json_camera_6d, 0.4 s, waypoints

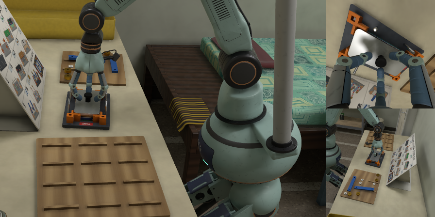R -232 -43 1673, -11 87 47, 7 48 -87, 43, tips 0 -30 147, 26 15 146, -25 15 147. Base. Camera 837, 11 -88 -47
{"arm": {"position": [-0.232, -0.043, 1.673], "rotation": [0.991, 0.062, 0.119, 0.075, 0.482, -0.873], "gripper": 0.043, "thumb": [0.000, -0.030, 0.147], "index": [0.026, 0.015, 0.146], "middle": [-0.025, 0.015, 0.147]}, "base": [0.000, 0.000, 0.000]}

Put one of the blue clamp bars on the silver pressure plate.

{"arm": {"position": [-0.231, -0.058, 1.666], "rotation": [0.990, 0.059, 0.127, 0.083, 0.483, -0.872], "gripper": 0.045, "thumb": [0.000, -0.031, 0.147], "index": [0.027, 0.016, 0.146], "middle": [-0.027, 0.015, 0.147]}, "base": [-0.001, 0.000, 0.000]}
